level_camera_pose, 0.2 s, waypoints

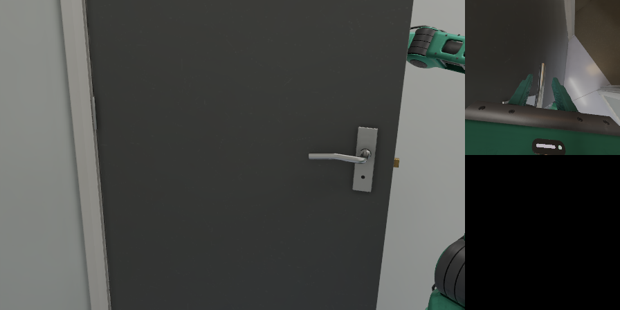R 307 327 1258, -51 84 -21, 33 41 85, 50. Camera 1496, 0 31 95, 100 -1 0
R577582564449584479533541585050

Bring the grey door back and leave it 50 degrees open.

R573587563449583479532541585050
